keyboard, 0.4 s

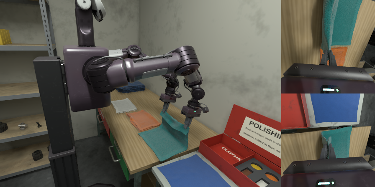R 283 467 738, -19 98 -9, -87 -21 -44, 4. L 186 467 936, -19 98 -9, -87 -21 -44, 4. Base. Camera 1441, 1 34 94, 100 -3 0

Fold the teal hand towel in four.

R> a1 f1 s2 k1 x4 L> a2 f1 s1 x4
